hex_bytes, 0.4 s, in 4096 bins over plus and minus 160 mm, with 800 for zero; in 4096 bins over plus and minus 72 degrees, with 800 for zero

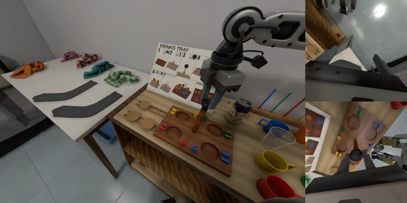R 185 239 275, 1 100 -2, 19 -2 -98, 37. L -359 199 148, 0 100 0, -98 0 -22, 110. Base. Head -13 41. Camera 443, 0 66 75, 100 0 0

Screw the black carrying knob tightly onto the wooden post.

7F78057FF8008008008F3800800800800800800000800800800800800
